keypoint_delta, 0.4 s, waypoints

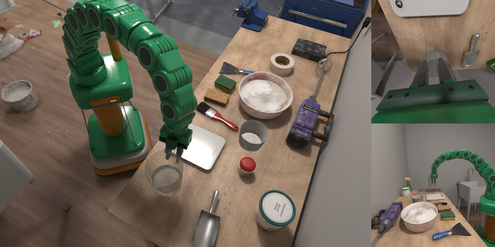R -40 775 407, -10 96 -27, 94 0 -35, 26. Camera 938, 0 82 57, 100 0 0

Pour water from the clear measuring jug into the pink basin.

R563482571527504506476504521
